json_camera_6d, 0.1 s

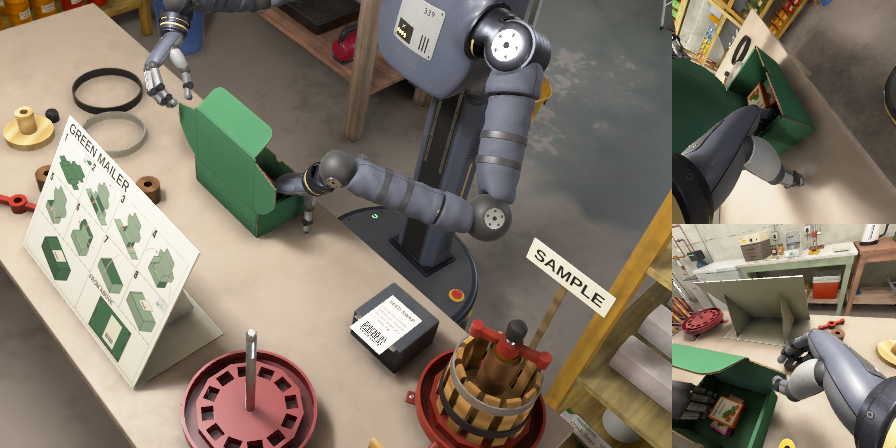R -328 -267 1502, 40 90 18, -74 43 -51, 22, tips 15 30 124, 21 66 125, 4 67 125, -12 66 122, -27 68 109. L -98 -21 1552, -21 76 61, 68 56 -47, 84, tips 15 3 125, 21 -96 125, 4 -96 125, -12 -96 122, -28 -97 106. Base. Camera 1140, 10 -68 -73
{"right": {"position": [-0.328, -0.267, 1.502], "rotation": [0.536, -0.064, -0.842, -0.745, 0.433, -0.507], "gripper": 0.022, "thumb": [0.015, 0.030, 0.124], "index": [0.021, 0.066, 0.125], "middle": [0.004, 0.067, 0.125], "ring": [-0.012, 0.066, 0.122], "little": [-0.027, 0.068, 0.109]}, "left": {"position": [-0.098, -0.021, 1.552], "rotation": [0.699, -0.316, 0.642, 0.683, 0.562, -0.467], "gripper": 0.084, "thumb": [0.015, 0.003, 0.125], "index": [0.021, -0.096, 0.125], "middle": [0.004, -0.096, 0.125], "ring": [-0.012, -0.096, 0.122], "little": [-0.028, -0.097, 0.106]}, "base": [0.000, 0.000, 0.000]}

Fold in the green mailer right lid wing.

{"right": {"position": [-0.322, -0.252, 1.506], "rotation": [0.535, -0.063, -0.843, -0.746, 0.434, -0.505], "gripper": 0.012, "thumb": [0.016, 0.041, 0.121], "index": [0.021, 0.060, 0.124], "middle": [0.004, 0.063, 0.124], "ring": [-0.012, 0.066, 0.122], "little": [-0.027, 0.067, 0.109]}, "left": {"position": [-0.096, -0.012, 1.559], "rotation": [0.707, -0.316, 0.633, 0.684, 0.532, -0.499], "gripper": 0.081, "thumb": [0.015, 0.003, 0.125], "index": [0.023, -0.090, 0.126], "middle": [0.004, -0.096, 0.126], "ring": [-0.012, -0.096, 0.122], "little": [-0.028, -0.097, 0.107]}, "base": [0.000, 0.000, 0.000]}
